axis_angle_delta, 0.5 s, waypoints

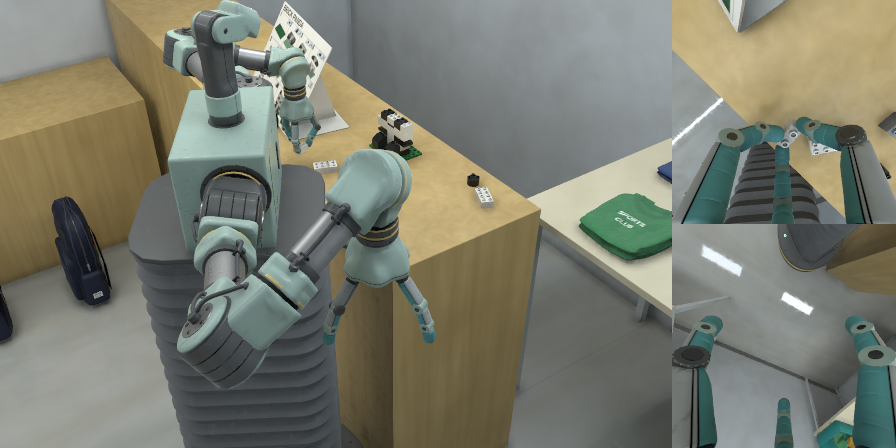R 277 -441 1292, 0 0 -100, 89 46 0, 142, tips 0 -82 147, 71 41 147, -71 41 147. L 116 555 1007, 0 0 -100, 93 38 1, 21, tips 0 24 146, 7 -4 140, -19 -13 146. Base. Camera 240 -1233 2048, -2 80 -59, 100 -2 -5

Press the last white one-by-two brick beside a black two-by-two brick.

right position: 0.1 0.0 -0.1
left position: 11.9 1.2 5.5; rotation: 0.00 0.01 -1.00 10.7; gripper: 0.5; thumb: 0.0 -1.7 -0.7; index: -0.4 0.3 -0.2; middle: 1.4 2.0 -1.1
base: 0.0 0.0 0.0
